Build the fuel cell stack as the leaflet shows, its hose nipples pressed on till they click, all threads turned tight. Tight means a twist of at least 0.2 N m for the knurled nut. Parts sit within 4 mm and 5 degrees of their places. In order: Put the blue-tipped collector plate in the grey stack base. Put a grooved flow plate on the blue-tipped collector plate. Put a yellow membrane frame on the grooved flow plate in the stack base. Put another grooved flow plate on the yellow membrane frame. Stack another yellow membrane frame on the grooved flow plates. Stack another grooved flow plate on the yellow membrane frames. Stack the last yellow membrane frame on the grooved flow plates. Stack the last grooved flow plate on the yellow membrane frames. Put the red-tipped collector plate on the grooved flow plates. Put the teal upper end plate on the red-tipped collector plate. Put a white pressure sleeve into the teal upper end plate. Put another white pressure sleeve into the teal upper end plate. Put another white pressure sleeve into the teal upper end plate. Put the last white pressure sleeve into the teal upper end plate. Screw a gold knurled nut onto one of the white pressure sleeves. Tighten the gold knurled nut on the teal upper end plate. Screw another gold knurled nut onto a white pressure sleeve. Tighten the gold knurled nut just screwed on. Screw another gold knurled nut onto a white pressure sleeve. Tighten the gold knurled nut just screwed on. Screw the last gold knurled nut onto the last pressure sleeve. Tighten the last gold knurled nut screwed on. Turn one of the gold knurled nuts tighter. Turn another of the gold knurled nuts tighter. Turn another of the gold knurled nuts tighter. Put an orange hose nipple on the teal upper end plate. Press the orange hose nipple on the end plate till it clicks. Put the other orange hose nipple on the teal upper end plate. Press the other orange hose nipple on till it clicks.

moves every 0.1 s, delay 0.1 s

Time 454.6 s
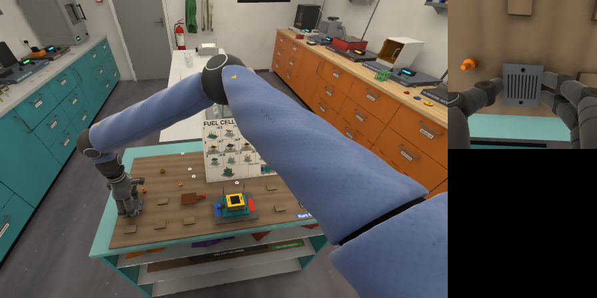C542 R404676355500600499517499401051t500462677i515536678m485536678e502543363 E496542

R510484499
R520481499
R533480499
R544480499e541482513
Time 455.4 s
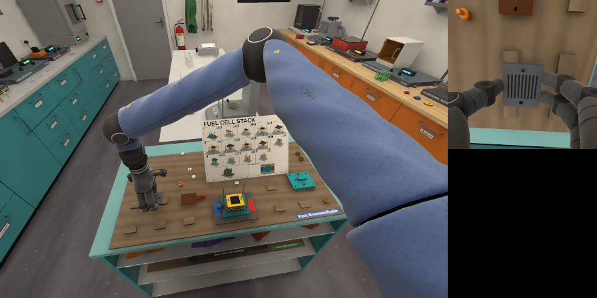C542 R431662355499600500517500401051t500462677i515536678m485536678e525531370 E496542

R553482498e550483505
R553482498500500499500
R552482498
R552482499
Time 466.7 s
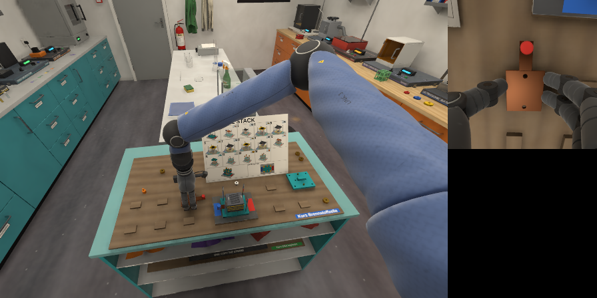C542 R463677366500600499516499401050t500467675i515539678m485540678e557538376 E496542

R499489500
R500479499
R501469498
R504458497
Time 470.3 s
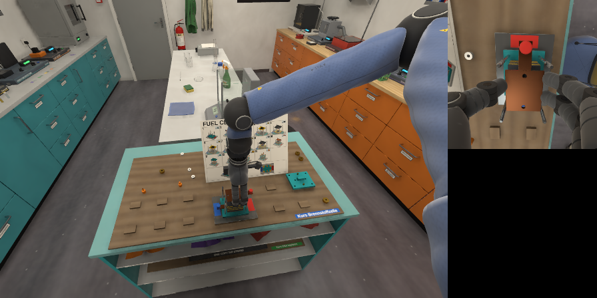C542 R513653357502600500514499401050t500466676i515538678m485539678e608519364 E496542

R499504499
R499504499
R499504499e499504501
R499504498e498504501
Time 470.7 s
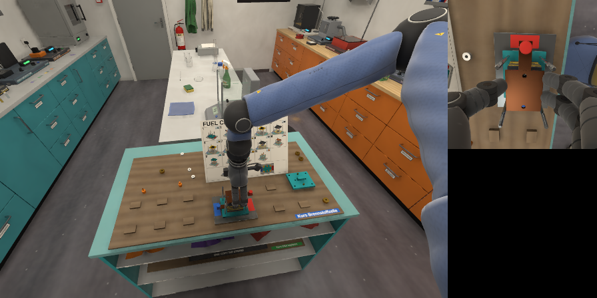C542 R513656357502600500514499401050t500466676i515538678m485539678e607521365 E496542

R499504498e500503500
R499505498
hold
R499500499
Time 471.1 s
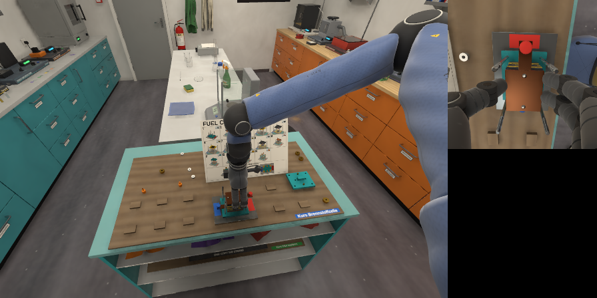C542 R513658357502600500514499401050t500466676i515538678m485539678e606522365 E496542

hold
hold
R499502499
R499505499
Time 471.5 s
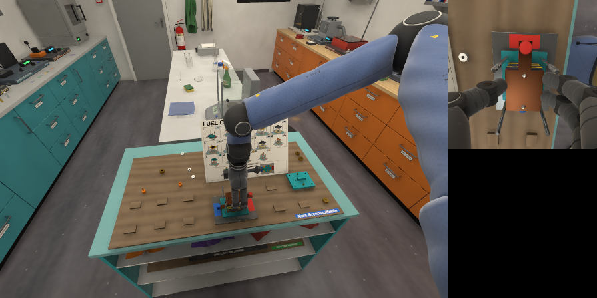C542 R513659357502600500514499401050t500466676i515538678m485539678e606522365 E496542

hold
hold
R499499499
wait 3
R499498499
hold
hold
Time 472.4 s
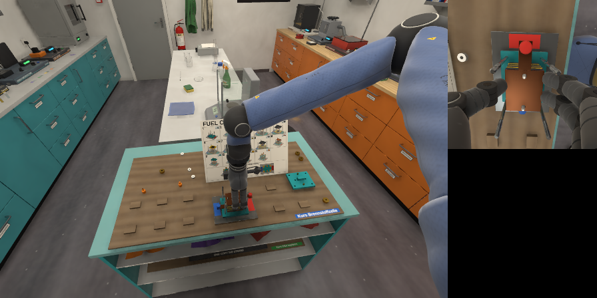C542 R513660357502600500514499401050t500466676i515538678m485539678e606523366 E496542

hold
Rt500524492i500480495m500479495
R499499499t500512497i500490498m500490498
Rt500499500i500500501m500500501
Rt500498500i500502500m500502500
Rt500498500i500503500m500503500
Rt500497500i500504500m500504500
Rt500489500i500508500m500508500
Rt500481500i500516500m500516500
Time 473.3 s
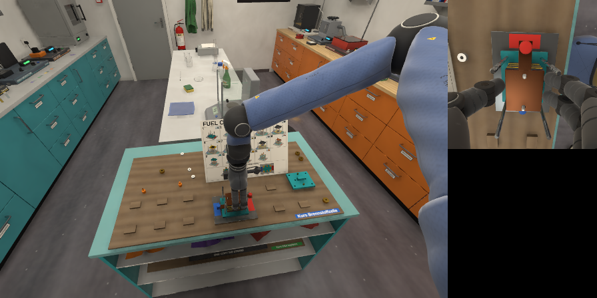C542 R513660357502600500514499401058t500462676i515542678m485543678e606524366 E496542

Rt500477500i500520500m500519500
Ri500514500m500513500
hold
hold
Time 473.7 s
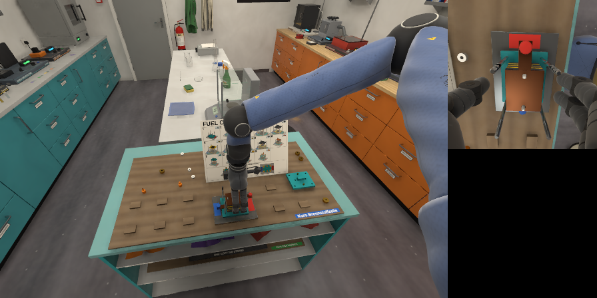C542 R513660357502600500514499401100t500439676i515560678m485561678e606524366 E496542

hold
R499496499
R499490499
R500481499
R501472499
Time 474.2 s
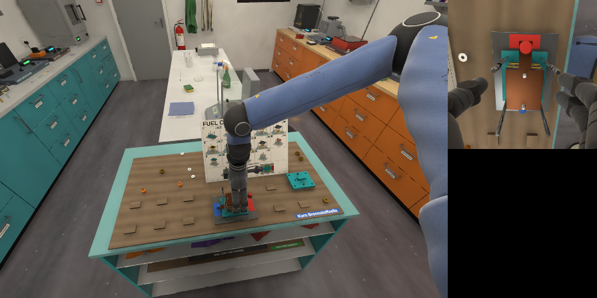C542 R513658357502600500514499401102t500437676i515561678m485561678e606522365 E496542

R507465502
R517461507e525474482
R530469512e537478477
R541482517
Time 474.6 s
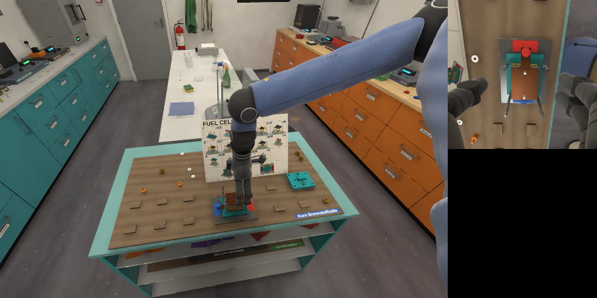C542 R517645359502600500514500401102t500437676i515561678m485561678e613513361 E496542

R547495519
R548502521500499500500
R547508521e540509477
R546511519
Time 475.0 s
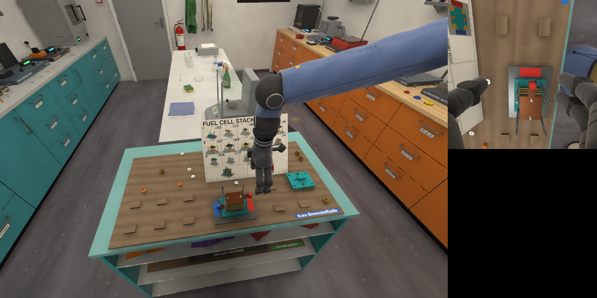C542 R535641368501600499514499401102t500437676i515561678m485561678e632512351 E496542

R545513519
R545515518
R546515519501499500500e528513479
R546515519
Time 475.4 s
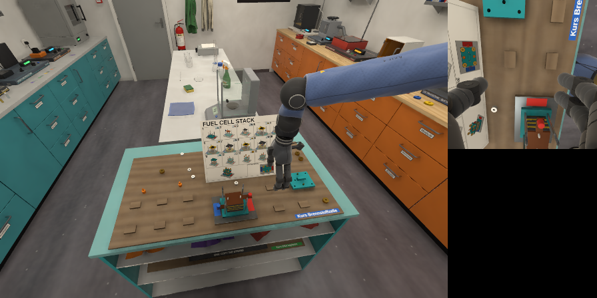C542 R555647377500600499515499401102t500437676i515561678m485561678e646518342 E496542

R545515519
R545516518
R544515518501499499500e520512483
R542515518e520521484
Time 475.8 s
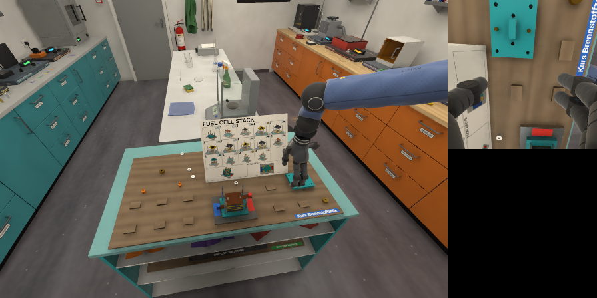C542 R574655386500600499516500401102t500437676i515561678m485561678e657523333 E496542

R535515515e517524487
R528516510500500500500e513520490
R517513506
R506511502
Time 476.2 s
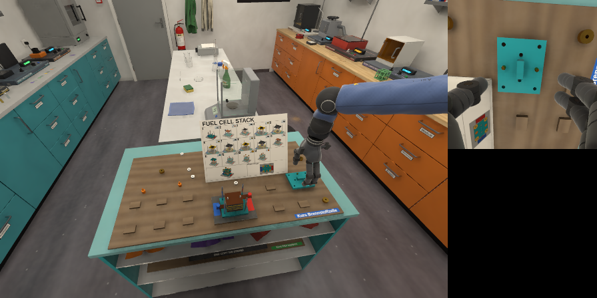C542 R589662393499600499517500401102t500437676i515561678m485561678e663530328 E496542

R500507500
hold
hold
hold
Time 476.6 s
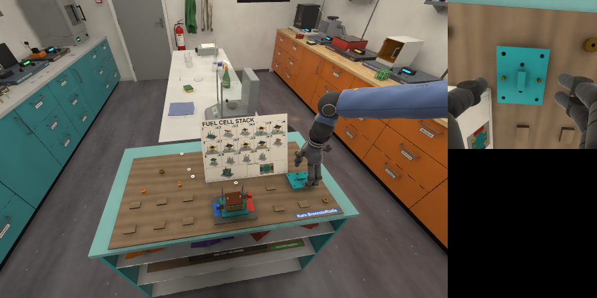C542 R591666394500600499517500401102t500437676i515561678m485561678e664533328 E496542

hold
hold
R498498499
hold
hold
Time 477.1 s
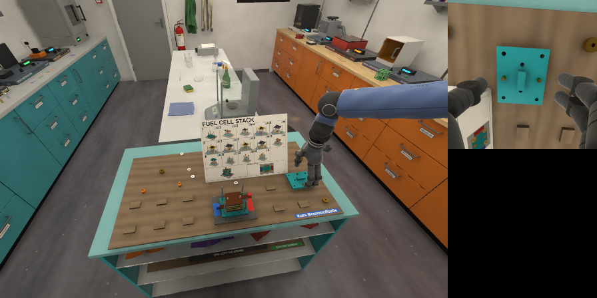C542 R591665394500600500517500401102t500437676i515561678m485561678e664532328 E496542

hold
R499502500
R498507500501501500500
R498512500
R499514499e499515503
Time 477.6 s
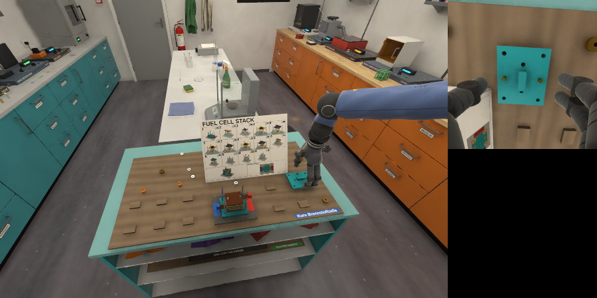C542 R591667394500600500517500401102t500437676i515561678m485561678e664533329 E496542

R499514498e500519502
R500512498e502518500
R500509499500500500500e499513502
R499507499e499507502
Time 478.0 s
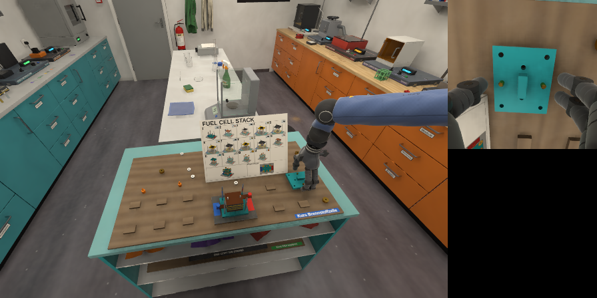C542 R591673394500600500516500401102t500437676i515561678m485561678e664539329 E496542

Re499506501
R499499499
hold
hold
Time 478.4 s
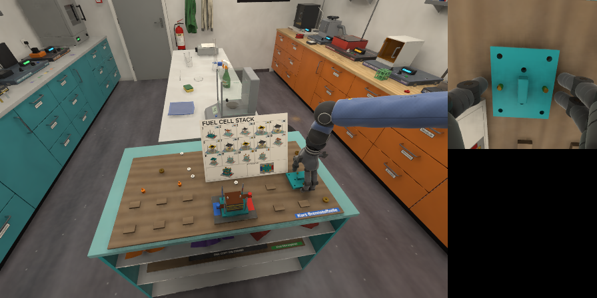C542 R591675394500600500516500401102t500437676i515561678m485561678e663540330 E496542

Rt500507501i500496500m500496500
Rt500508501i500495500m500495500
Rm500495500
Rt500501500i500495500m500495500
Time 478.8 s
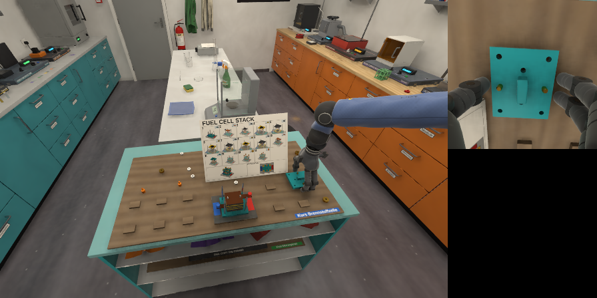C542 R591675394500600500516500401094t500442677i515559678m485559678e664540330 E496542

Rt500495500i500495500m500495500
Ri500495500m500495500
Ri500495500m500501500
Ri500495500m500501500
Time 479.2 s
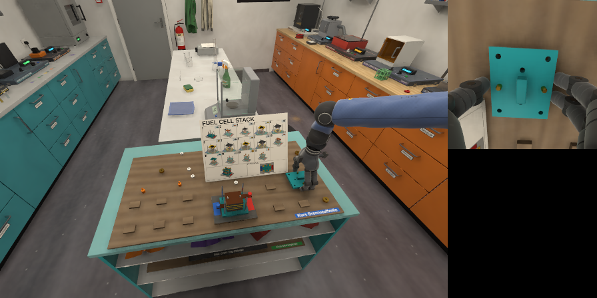C542 R591675394500600500516500401091t500440677i515553678m485553678e664540330 E496542

Rt500502500i500499500m500499500
Rt500509500i500495500m500493500
Rt500516499i500490499m500488499
Rt500519499i500486499m500486499
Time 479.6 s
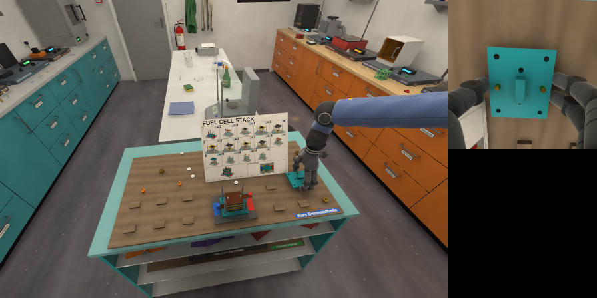C542 R591675394500600500516500401087t500442677i515551678m485552678e664540329 E496542

hold
Rt500520498i500484498m500484498
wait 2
R499493499
R497487498
R490481495
R481476491
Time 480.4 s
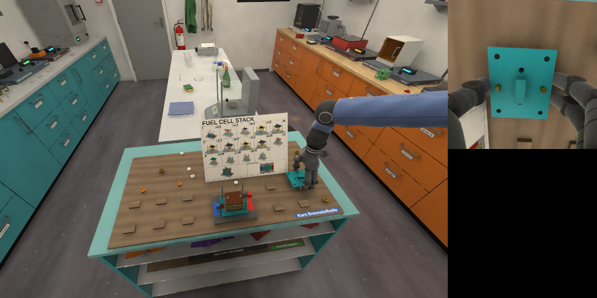C542 R591673394500600500516500401084t500444677i515550678m485551678e664539329 E496542

R469474487
R461474483e487489513
R455474480e485488515
R453474478e482489517
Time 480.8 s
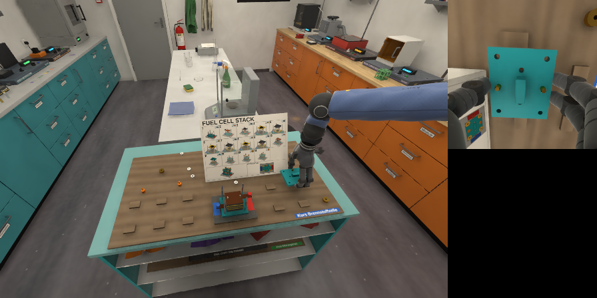C542 R579664389500600500516500401084t500444677i515550678m485551678e661535332 E496542

R451475477e480488518
R451473478
R452473478
R451474478
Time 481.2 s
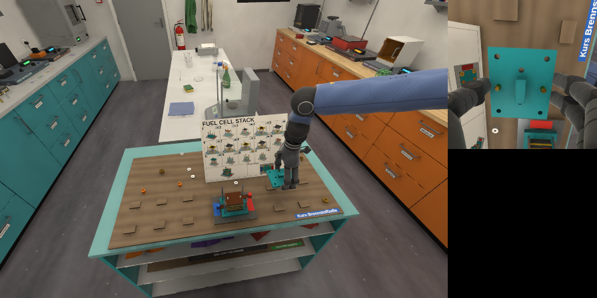C542 R560654379500600501516501401084t500444677i515550678m485551678e652530339 E496542

R450476478e467476522
R450478477e461467522
R449481477e460474522
R448486476e461487522
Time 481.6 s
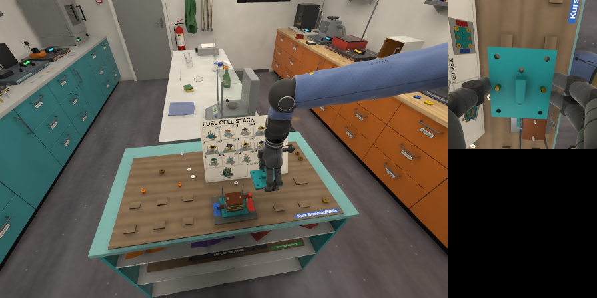C542 R540645370500600500516500401084t500444677i515550678m485551678e637520349 E496542

R450491477500500501500e462495521
R453496479e460500521
R460500482e465502518
R468503485e473504514
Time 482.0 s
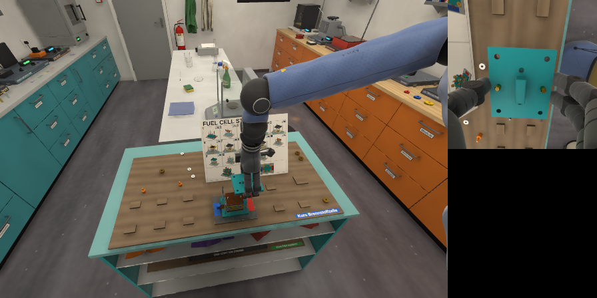C542 R520641360500600501516501401084t500444677i515550678m485551678e619515358 E496542

R481506490e485507508
R491506495
R497503498
R499500499
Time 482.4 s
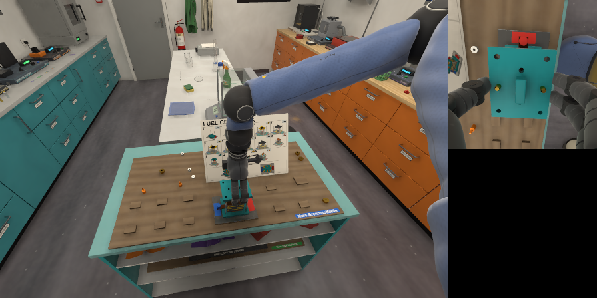C542 R511644356500600500516500401084t500444677i515550678m485551678e610517363 E496542

hold
hold
R498502498500501499500
R499505498
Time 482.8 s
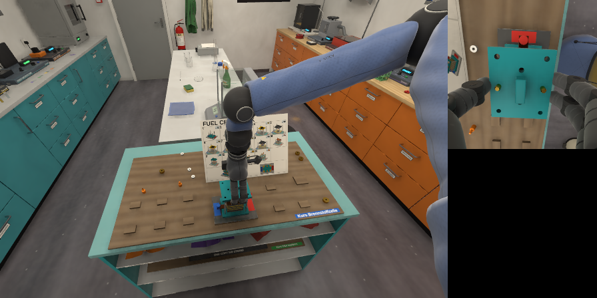C542 R511645356500600500516500401084t500444677i515550678m485551678e610517363 E496542

R499506499
R499505499
R499505499
R499507499
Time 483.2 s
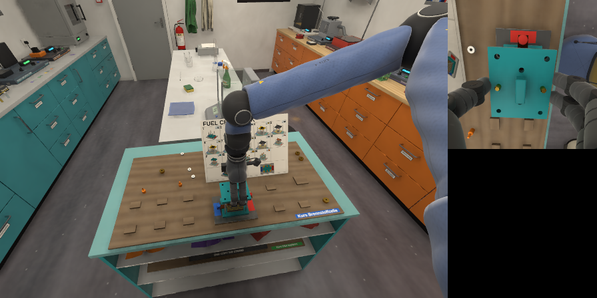C542 R511648356501600500515500401084t500444677i515550678m485551678e608520364 E496542

R499509499
R499510498
R499509499
R499507499
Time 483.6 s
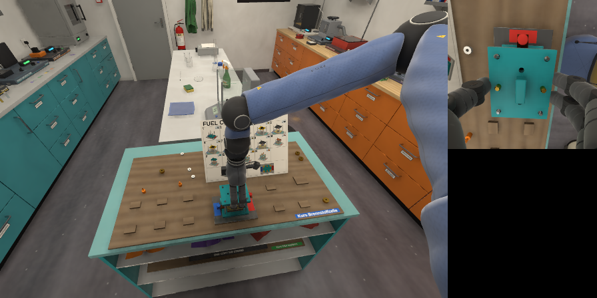C542 R511652356501600500515500401084t500444677i515550678m485551678e608523365 E496542

R499505499
R499505499
R500508499e499506501
R500509499e499507501
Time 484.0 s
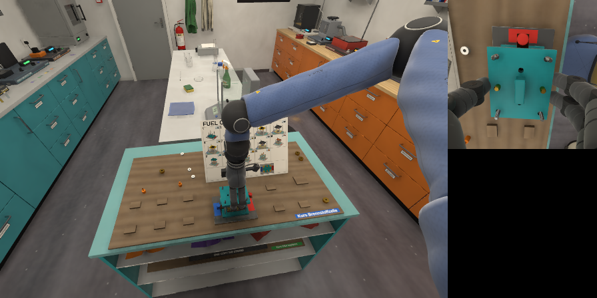C542 R511655356501600500515500401084t500443677i515549678m485550677e608525366 E496542

R499508499e501506501
R499503498
hold
hold
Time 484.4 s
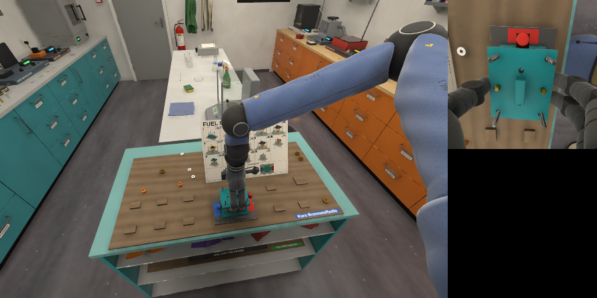C542 R511658356501600500515500401085t500444677i515550678m485551678e607527366 E496542

R499499499t500518498i500486498m500487499
Rt500511501i500492501m500493501
Rt500494505i500507504m500507504
Rt500479504i500526503m500526503
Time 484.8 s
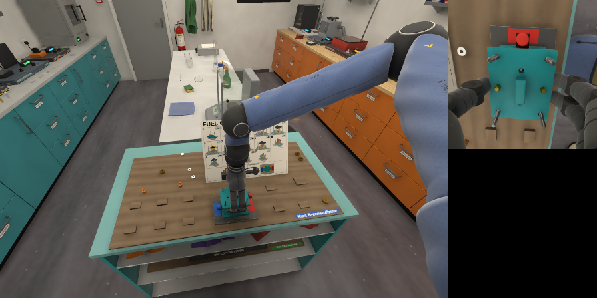C542 R511658356501600500515500401086t500443677i515551679m485552678e607527366 E496542

Rt500468499i500532500m500532500
Ri500525498
Rt500486497i500514497m500513497
Rt500494499i500510498m500509498
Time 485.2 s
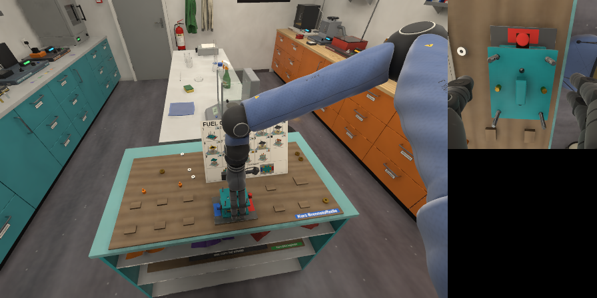C542 R511658356501600500515500401147t500413678i515582680m485583680e607527366 E496542

hold
Rt500496499i500504499
Rt500503499i500496500m500496500
R499496499t500511499i500488500m500488500
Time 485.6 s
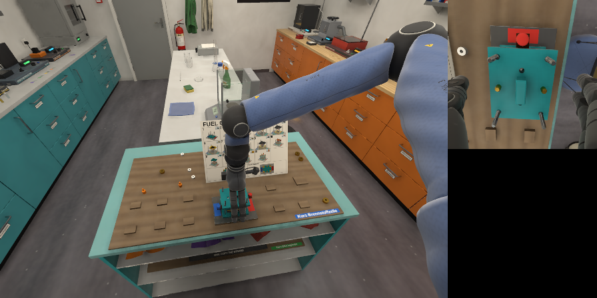C542 R511658356501600500515500401152t500408677i515590678m485590678e607527366 E496542

R499494499m500489500
R499491499t500510499i500490499m500490499
R499488498t500508500i500490500m500490500
R499484499t500507500i500489500m500489500
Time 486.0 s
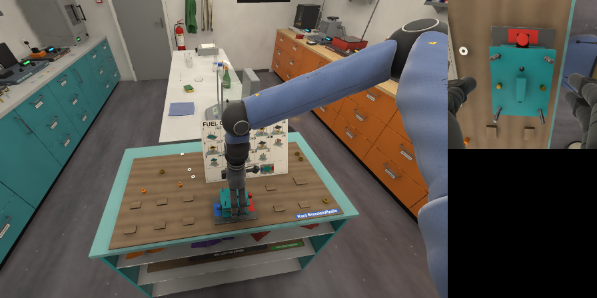C542 R511656356501600500515500401132t500422676i515576678m485576678e607526366 E496542

R499481499t500506500i500489500m500488500
R499480501500502500500t500507500i500489500m500489500
R499480502500504500500t500507500i500489500m500489500
R500481503499506499500t500508500i500489500m500488500
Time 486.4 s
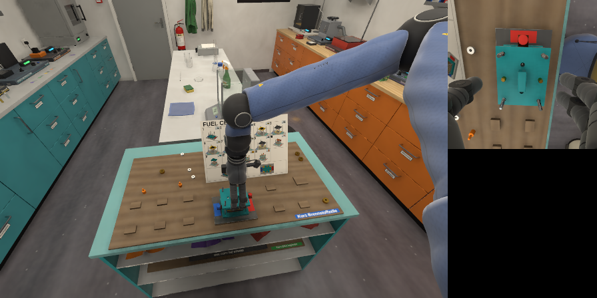C542 R511648356500600500513500401109t500430677i515562678m485562678e609521364 E496542

R500482505500508500500t500508500i500489500m500489500e505488494
R500483509500510500500t500509500i500489499m500488498
R501485511500511500500t500509500i500488494m500488492
R501487514500512500500t500509500i500488489m500488487
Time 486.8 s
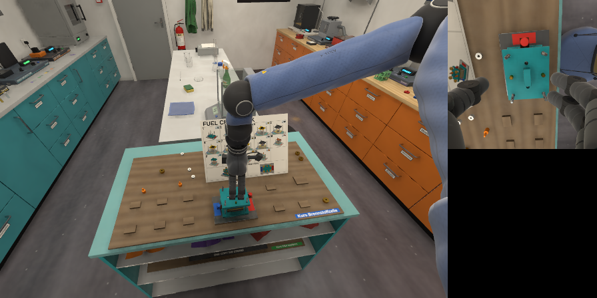C542 R511641359501600500501500400086t500440677i515549678m485547677e610516362 E496542

R502491516500512500500t500509500i500487484m500488485
R502495517500512500500t500510495i500489487m500489489
R502497517500512500500t500512490i500490493m500490495e500492497
R501499517500512500500t500512485i500491497m500491498e496484497
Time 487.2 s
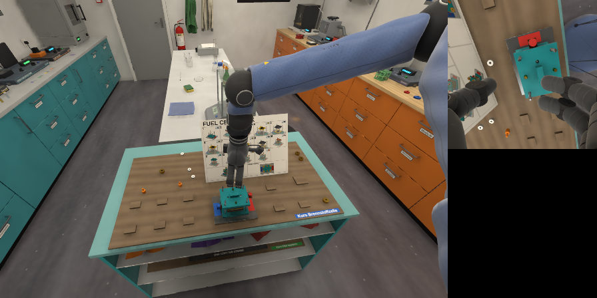C542 R512638366500600499483499401057t500453674i515532661m485532661e612515361 E496542

R501500517501512500500t500512486i500494499m500494499e497489498
R502503516501512500500t500510492i500495500m500496500
R502506516500512500500t500508496m500498500
R502508515500512500500t500506499
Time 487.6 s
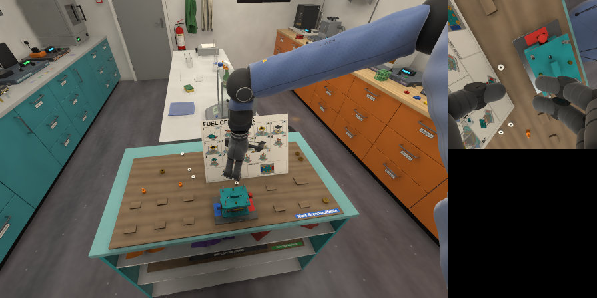C542 R513639374500600500466500406035t500468659i515525660m485524660e611511361 E496542

R501510514501513500500t500505500
R501512512501513500500
R501513510501512500500t500504499i500498499m500498499
R501514509501512500500t500502500i500499500m500499500
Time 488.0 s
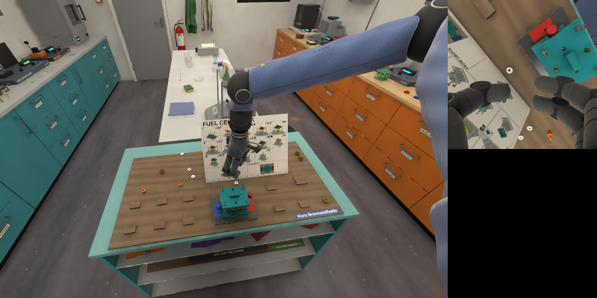C542 R514644380500600499449500414028t500473659i515524660m485524660e611515362 E496542

R500515508501512500500t500501499i500498499m500498499
R500516506500512500500t500500501i500501500m500501500e500512503
R500516506500512500500
R499516505501512500500
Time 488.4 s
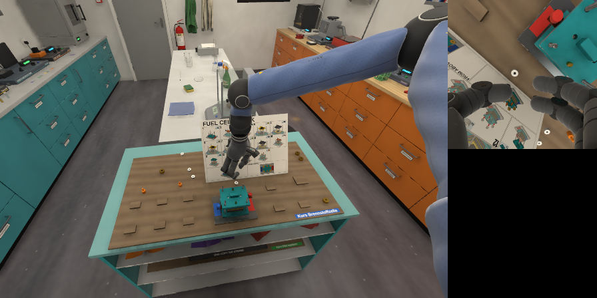C542 R514651384500600499434500425025t500475658i515523660m485523660e610520363 E496542

R500517504501512500500
R500517504500512500500
R500516505500512500500
R500517504501512500500
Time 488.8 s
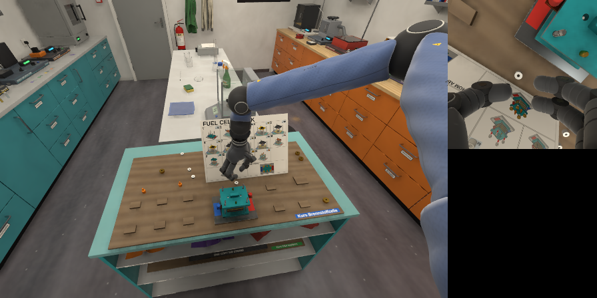C542 R515659386500600499422500437026t500475659i515524660m485523660e610526365 E496542

R500517504501512500500
R500516504501512501500e505523501
R499516504501512501500e505524501
R500516503500511500500
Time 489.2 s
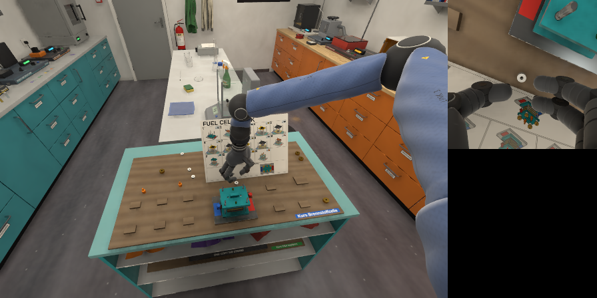C542 R515666389500600500412500452026t500475659i515524660m485523660e610534366 E496542

R500516503500509500500
R500513501501507500500
R500510500501505500500
R499506499
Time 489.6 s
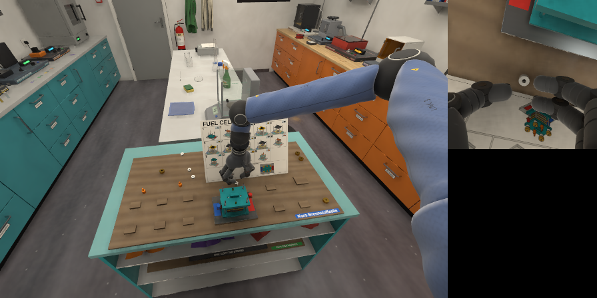C542 R515673390500600500407500464026t500475659i515524660m485523660e610541366 E496542

R499504499
hold
hold
hold
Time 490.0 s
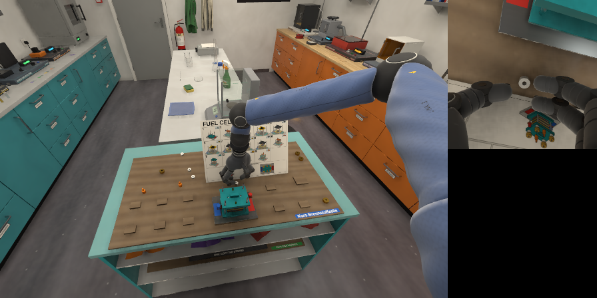C542 R515675390500600500406500465026t500475659i515524660m485523660e610543367 E496542

R499503499
R498508498
R498511498
R499511499
R499510499
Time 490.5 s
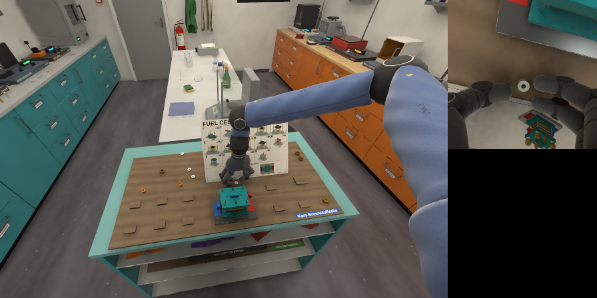C542 R515678390500600500406500465026t500475659i515524660m485523660e609545367 E496542

R499508498
hold
hold
hold
